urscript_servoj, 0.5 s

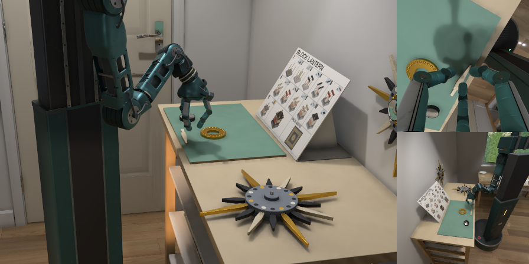R joints -109 4 120 -31 -96 -141, 27 338 81, 2 -1 -100, -52 -85 0, 29, tips 0 -23 152, 20 12 153, -20 11 153. Torso joints 758. Base. Camera 1332 -668 742, -72 57 -39, 61 79 2
servoj([-1.8994, 0.0720, 2.0904, -0.5375, -1.6677, -2.4617])
rq_move(205)
set_thumb([0.000, -0.023, 0.152])
set_index([0.020, 0.012, 0.153])
set_middle([-0.020, 0.011, 0.153])
set_torso([0.758])
set_base([0.000, 0.000, 0.0000])

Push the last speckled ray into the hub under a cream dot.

servoj([-2.0100, 0.0730, 2.0978, -0.5244, -1.6662, -2.4514])
set_thumb([0.000, -0.023, 0.153])
set_index([0.020, 0.011, 0.152])
set_middle([-0.019, 0.012, 0.153])
set_base([0.000, 0.000, -0.0004])
